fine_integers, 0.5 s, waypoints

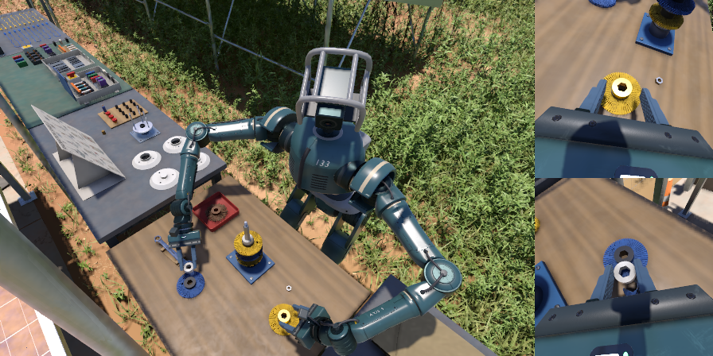R 599 -121 836, 43 63 -65, 83 -55 1, 34. L 466 256 848, 9 -77 -63, -99 -11 -1, 58. Base. Camera 748 479 1836, -47 -52 -72, -73 69 -2
59878,-12051,83575,-22432,-12108,-10428,3446,46637,25596,84802,18029,-16125,8605,5759,0,0,0

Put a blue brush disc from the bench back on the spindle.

62581,-8460,83148,-22444,-12098,-10436,48,46654,25609,84796,18013,-16133,8591,5759,41,20,1
